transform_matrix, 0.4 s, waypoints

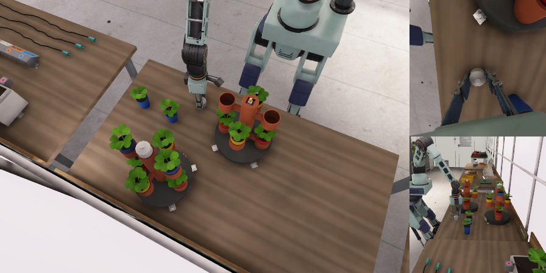R 374 -249 22, 0 1 -100, 96 29 0, 40. Base. Camera 879 36 949, -36 -20 -91, -40 91 -5
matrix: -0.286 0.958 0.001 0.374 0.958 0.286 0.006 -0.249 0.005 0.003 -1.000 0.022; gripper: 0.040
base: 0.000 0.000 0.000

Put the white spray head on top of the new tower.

matrix: -0.285 0.958 0.000 0.374 0.958 0.285 0.002 -0.249 0.002 0.000 -1.000 0.052; gripper: 0.036
